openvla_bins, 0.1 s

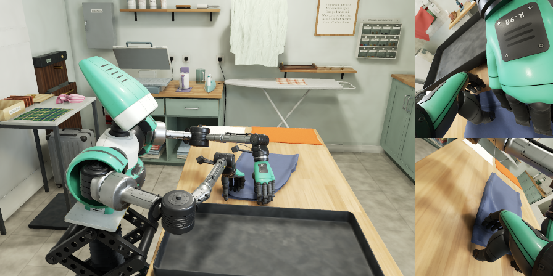R 88 220 1393, 1 93 37, 38 -35 86, 61, tips 15 9 125, 21 85 125, 4 84 125, -12 85 122, -28 87 109. L 202 229 1371, -1 89 45, -9 -45 89, 62, tips 15 -9 125, 21 -85 125, 4 -85 125, -12 -86 122, -28 -87 109. Base. Camera 879, 0 -93 -37

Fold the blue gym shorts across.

128 128 128 128 128 128 139 128 128 128 128 128 128 128 128 128 128 128 128 128 127 128 128 128 128 130 128 128 140 128 128 128 128 128 128 128 128 128 128 128 128 128 128 128 128 128 128
